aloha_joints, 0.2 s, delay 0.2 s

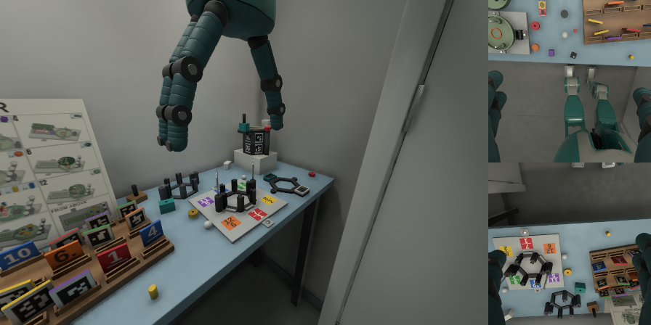R joints 111 77 -83 133 110 -82 -13, 322 -185 263, 0 1 -100, 0 100 1, 126, tips 0 -75 146, 12 74 147, -12 74 147. L joints 121 64 -89 107 -64 86 -24, 413 141 323, 0 0 -100, 0 -100 0, 126, tips 0 75 145, 12 -74 147, -12 -74 147. Torso joints 476. Base. Head -42 21. Camera 175 -64 288, 69 -62 -36, -67 -74 0
[2.114, 1.122, -1.550, 1.873, -1.110, 1.504, -0.423, 1.00, 0.000, 0.075, 0.145, 0.012, -0.074, 0.147, -0.012, -0.074, 0.147, 1.943, 1.350, -1.452, 2.315, 1.920, -1.423, -0.229, 1.00, 0.000, -0.075, 0.146, 0.012, 0.074, 0.147, -0.012, 0.074, 0.147, 0.476, 0.000, 0.000, 0.000, -0.734, 0.366]

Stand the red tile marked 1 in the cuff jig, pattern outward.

[2.114, 1.123, -1.550, 1.872, -1.111, 1.504, -0.425, 1.00, 0.000, 0.075, 0.145, 0.012, -0.074, 0.147, -0.012, -0.074, 0.147, 1.944, 1.348, -1.452, 2.313, 1.920, -1.424, -0.228, 1.00, 0.000, -0.075, 0.146, 0.012, 0.074, 0.147, -0.012, 0.074, 0.147, 0.476, 0.032, 0.042, 0.003, -0.733, 0.366]
